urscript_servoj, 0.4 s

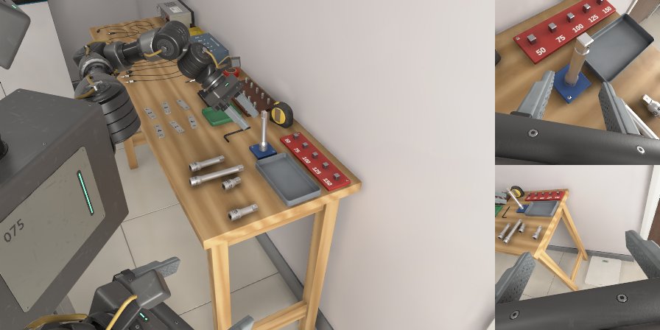R joints 92 45 -48 139 -61 3 -51, 420 -72 1091, 30 84 -46, 93 -36 -6, 110. L joints 105 135 -84 132 -61 10 -94, 261 581 903, 75 -9 -66, -11 -99 0, 55. Torso joints 588. Camera 558 -324 1525, -24 73 -64, 95 32 0
servoj([1.6030, 0.7928, -0.8387, 2.4267, -1.0689, 0.0547, -0.8917]) # right
rq_move(0) # right
servoj([1.8365, 2.3567, -1.4630, 2.3073, -1.0680, 0.1743, -1.6491]) # left
rq_move(128) # left
set_torso([0.588])

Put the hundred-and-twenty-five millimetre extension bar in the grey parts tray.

servoj([1.6019, 0.7923, -0.8397, 2.4262, -1.0688, 0.0535, -0.8930]) # right
servoj([1.8434, 2.3403, -1.4921, 2.2984, -1.0570, 0.1523, -1.6531]) # left
rq_move(144) # left
